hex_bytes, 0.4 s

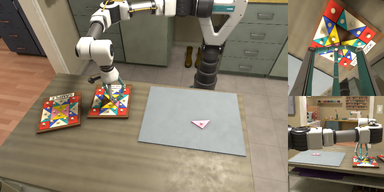R -190 728 653, 0 100 1, 4 -1 100, 7, tips 0 -9 199, 9 6 199, -8 5 199. Base. Camera 758, -5 73 68, 100 7 0

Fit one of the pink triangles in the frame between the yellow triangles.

800800800800800800F0780078B81D88885583675D851835800800800
